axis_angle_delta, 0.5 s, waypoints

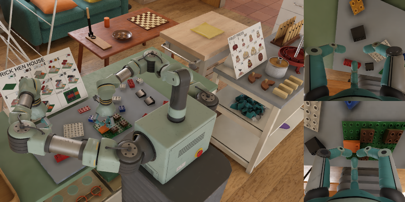R 422 47 900, 1 5 -100, -51 -86 -5, 14, tips 0 -15 133, 13 7 133, -13 8 133. L 559 315 952, -1 0 -100, 73 -69 0, 46, tips 0 32 132, 27 -16 133, -27 -15 132. Base. Camera -456 632 1965, 53 -54 -65, -68 -73 6

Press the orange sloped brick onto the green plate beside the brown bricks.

right position: 0.2 1.5 0.7; rotation: -0.71 0.33 0.62 0.1; gripper: 1.4; thumb: 0.0 0.0 -0.1; index: 0.0 0.0 0.0; middle: 0.0 0.0 0.0
left position: 0.0 0.0 0.0; thumb: 0.0 0.0 0.1; index: 0.0 0.0 0.0; middle: 0.0 -0.1 0.1
base: 0.0 0.0 0.0
